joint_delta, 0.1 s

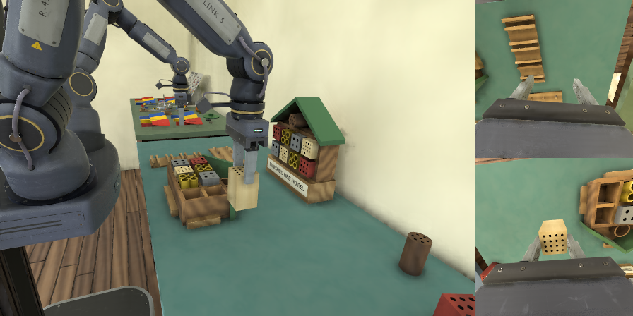R joints 6 22 0 105 -26 53 10, 435 -279 972, 0 0 -100, -1 100 0, 50. L joints 37 25 18 100 -33 53 -12, 425 392 938, 0 0 -100, 18 98 0, 80. Torso joints 541. Base. Camera 223 -758 1201, 36 87 -35, 93 -36 4

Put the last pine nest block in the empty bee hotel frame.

R420517515528493493607490 B500500500
